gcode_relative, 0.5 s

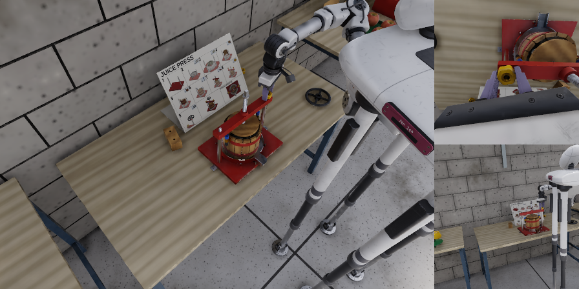R 487 211 967, 0 0 -100, -57 82 0, 34. Base. Camera -228 721 1806, 54 -22 -81, -38 -93 0

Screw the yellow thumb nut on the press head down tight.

G91 G1 X0.1 Y-0.8 Z-0.1 A0.2 B-0.1 C-17.7 S0.2
